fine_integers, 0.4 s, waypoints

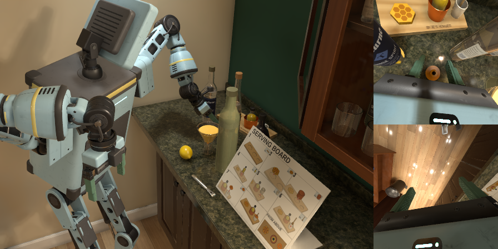R 366 -338 1241, 0 0 -100, 0 100 0, 110. L 295 564 957, 53 35 -77, 64 -76 9, 52. Base. Camera 895 -930 1891, -39 76 -52, 89 46 2
36603,-33800,124130,-11,31394,9,11000,29507,56411,95732,-26373,-10095,-9954,5171,0,0,0

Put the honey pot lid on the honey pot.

36611,-33802,124130,-11,31394,4,11000,28524,55019,95587,-28482,-6197,-9218,5171,24,10,-3
